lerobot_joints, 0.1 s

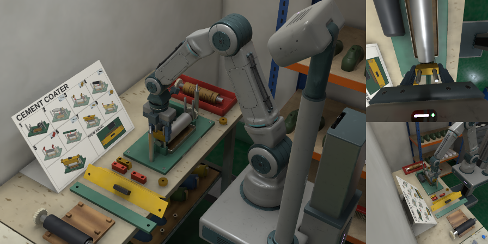R joints 4 22 5 119 -3 39 91, 486 2 102, 0 0 -100, -100 -4 0, 56. Torso joints 484. Base. Camera -352 1030 1208, 46 -64 -62, -81 -59 1
{"j1.pos": 4.3, "j2.pos": 21.8, "j3.pos": 5.5, "j4.pos": 119.1, "j5.pos": -3.4, "j6.pos": 39.4, "j7.pos": 90.9, "grip.pos": 51, "t1.pos": 483.6, "forward.pos": 0.0, "left.pos": 0.0, "turn_left.pos": 0.0}

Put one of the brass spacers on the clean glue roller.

{"j1.pos": 4.0, "j2.pos": 23.1, "j3.pos": 5.3, "j4.pos": 119.5, "j5.pos": -3.5, "j6.pos": 37.8, "j7.pos": 91.2, "grip.pos": 45, "t1.pos": 483.6, "forward.pos": -0.1, "left.pos": 0.0, "turn_left.pos": 0.0}
